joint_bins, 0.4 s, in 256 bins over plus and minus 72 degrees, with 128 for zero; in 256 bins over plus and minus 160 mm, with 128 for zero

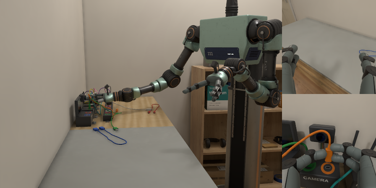R joints 9 27 68 100 16 13, 653 -550 900, 90 -42 -10, -41 -90 13, 6, tips 0 -13 129, 12 10 130, -12 11 131. L joints -9 -1 137 0 -62 90, 532 235 1035, 91 0 -41, 0 -100 0, 126, tips 0 75 145, 12 -74 147, -12 -74 147. Torso joints 736. Base. Camera 1351 1014 1228, -56 -81 -17, -82 57 -1

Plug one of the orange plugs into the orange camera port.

131 125 117 83 132 170 0 128 128 128 128 128 128 128 128 128 128 128 128 128 128 128 255 128 128 128 128 128 128 128 128 128 128 128 128 128
